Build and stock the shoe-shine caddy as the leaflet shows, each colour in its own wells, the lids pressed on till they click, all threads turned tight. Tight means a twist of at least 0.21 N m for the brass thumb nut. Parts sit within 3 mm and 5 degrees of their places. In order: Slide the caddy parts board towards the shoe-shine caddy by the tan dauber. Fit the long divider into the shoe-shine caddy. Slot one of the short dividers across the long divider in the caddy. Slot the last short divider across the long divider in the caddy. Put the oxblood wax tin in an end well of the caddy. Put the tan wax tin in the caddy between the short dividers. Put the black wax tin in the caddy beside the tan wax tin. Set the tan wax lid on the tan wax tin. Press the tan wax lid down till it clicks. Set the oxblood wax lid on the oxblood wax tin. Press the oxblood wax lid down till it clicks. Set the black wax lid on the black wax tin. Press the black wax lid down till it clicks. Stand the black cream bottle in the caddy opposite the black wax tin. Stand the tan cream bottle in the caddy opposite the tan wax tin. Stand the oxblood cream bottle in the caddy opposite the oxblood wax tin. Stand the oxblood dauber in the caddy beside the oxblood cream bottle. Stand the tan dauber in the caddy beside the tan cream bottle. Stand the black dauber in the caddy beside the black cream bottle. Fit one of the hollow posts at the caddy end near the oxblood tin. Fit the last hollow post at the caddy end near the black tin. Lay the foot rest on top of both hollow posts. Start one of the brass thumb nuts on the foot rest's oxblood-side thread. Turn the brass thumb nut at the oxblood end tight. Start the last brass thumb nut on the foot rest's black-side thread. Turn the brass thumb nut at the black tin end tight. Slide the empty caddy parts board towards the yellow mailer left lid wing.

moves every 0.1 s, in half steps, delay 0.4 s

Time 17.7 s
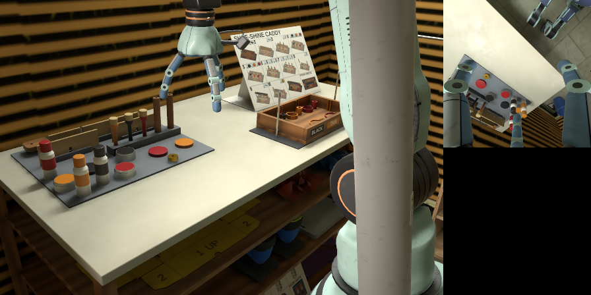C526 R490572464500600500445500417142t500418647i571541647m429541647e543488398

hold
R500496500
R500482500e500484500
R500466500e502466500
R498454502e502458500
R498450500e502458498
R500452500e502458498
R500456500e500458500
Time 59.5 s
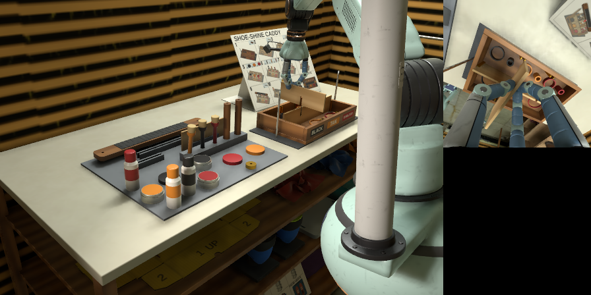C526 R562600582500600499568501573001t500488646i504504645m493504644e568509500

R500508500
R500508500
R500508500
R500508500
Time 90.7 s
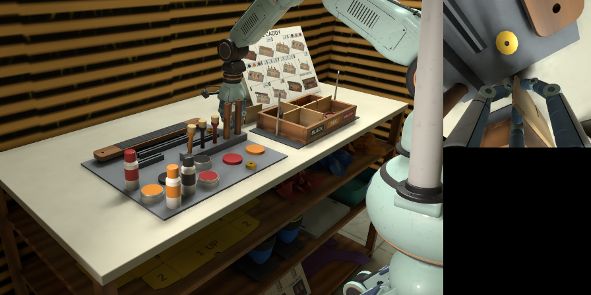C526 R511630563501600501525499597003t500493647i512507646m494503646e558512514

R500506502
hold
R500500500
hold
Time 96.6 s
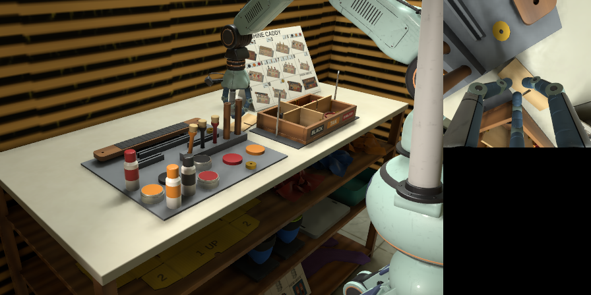C526 R514621567502600499526500596021t500482646i516509647m484509647e562508515

R497448495500502502500t500491500i507504500m493504500
R494436489m493504500
R488426479500504500500i504503500
R482422468
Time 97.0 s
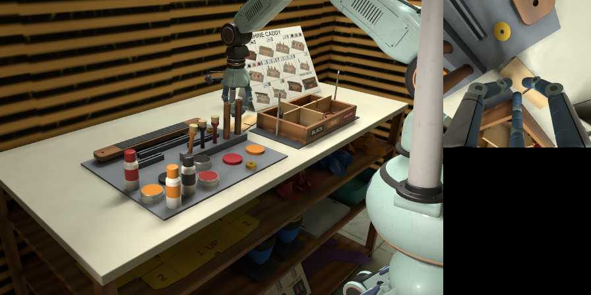C526 R514618567502600499526500596021t500482646i516509647m484509647e562507514

R475430454500504500500
R469444441500504500500
R462462429500504500500
R455478421500504500500
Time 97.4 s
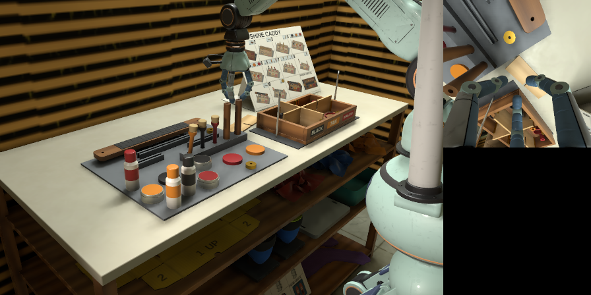C526 R513606564501600499528500596037t500473646i523513647m477513646e565500510

R452492415498504500500
R451502410498504500500
R449510410500506502500
R449514410500506502500
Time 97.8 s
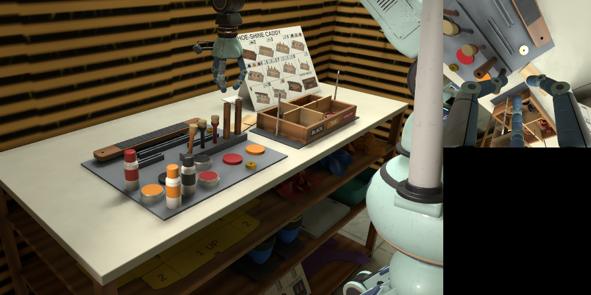C526 R505593550501600500531500595038t500473646i523514647m476514647e565492501

R453516413500504500500
R455516419500504500500
R460514428
R466514438500502502500
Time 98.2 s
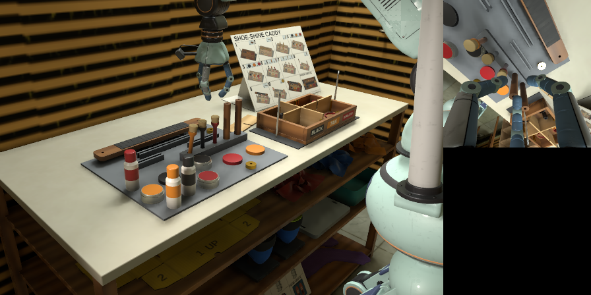C526 R495593532501600500534500594038t500473646i523514647m476514647e561490493

R474516450500502502500
R481518463
R488518479498502500500
R494516491
